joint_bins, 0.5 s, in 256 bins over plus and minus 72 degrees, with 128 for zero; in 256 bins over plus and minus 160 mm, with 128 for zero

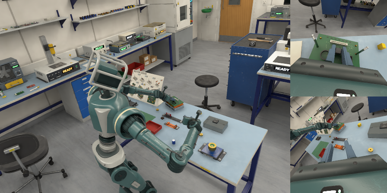R joints 32 67 -43 107 127 -32 137, 495 -197 1013, 48 82 -31, 76 -56 -32, 36. L joints 67 32 -91 55 31 -23 -120, 733 263 862, 82 -6 -57, -7 -100 0, 21. Torso joints 427. Base. Camera -304 -1067 1883, 42 76 -50, 83 -54 -12

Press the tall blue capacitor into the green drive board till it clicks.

128 128 128 128 128 128 128 84 129 132 129 137 127 124 129 60 128 128 128 128
